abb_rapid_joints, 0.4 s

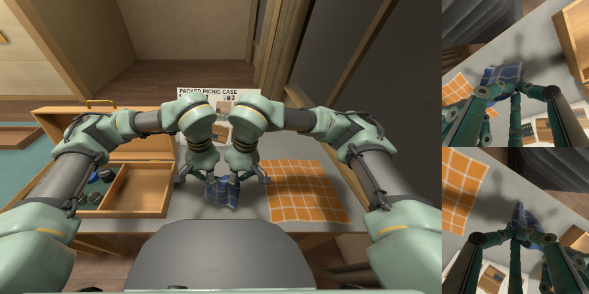R joints 83 23 -74 125 -134 128 147, 365 -56 979, 0 4 -100, 2 100 4, 6, tips 0 -13 144, 8 5 144, -9 5 144. L joints 82 21 -73 124 -136 131 143, 368 43 979, 0 -4 -100, 3 100 -4, 5, tips 0 12 145, 9 -5 144, -9 -5 144. Torso joints 355. Base. Head 0 46. Camera 107 -1 1391, 69 0 -72, -1 -100 0
T_ROB_R: MoveAbsJ [83.3,23.2,-74.1,125.4,-133.5,128.0,147.1], vmax, fine, tool0;
T_ROB_R: g_MoveTo 6.1;
T_ROB_R: Set_thumb [0.0,-13.0,144.2];
T_ROB_R: Set_index [8.4,5.1,143.8];
T_ROB_R: Set_middle [-9.0,5.1,143.7];
T_ROB_L: MoveAbsJ [82.0,20.9,-72.6,123.9,-136.3,130.8,142.9], vmax, fine, tool0;
T_ROB_L: g_MoveTo 5.4;
T_ROB_L: Set_thumb [0.0,12.0,144.7];
T_ROB_L: Set_index [9.1,-5.3,144.0];
T_ROB_L: Set_middle [-8.5,-4.6,143.7];
Set_torso [354.9];
Set_base [0.0,0.0,0.0];
Set_head [-0.4,45.8];

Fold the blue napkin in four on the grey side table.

T_ROB_R: MoveAbsJ [81.6,24.1,-76.5,121.7,-135.4,125.1,143.9], vmax, fine, tool0;
T_ROB_R: g_MoveTo 0.0;
T_ROB_R: Set_thumb [0.0,-8.8,142.3];
T_ROB_R: Set_index [3.4,2.1,141.1];
T_ROB_R: Set_middle [-3.1,2.1,140.6];
T_ROB_L: MoveAbsJ [80.3,21.7,-74.9,120.5,-138.6,127.9,140.5], vmax, fine, tool0;
T_ROB_L: g_MoveTo 0.0;
T_ROB_L: Set_thumb [0.0,7.3,142.6];
T_ROB_L: Set_index [3.1,-1.3,140.7];
T_ROB_L: Set_middle [-2.5,-1.6,140.3];
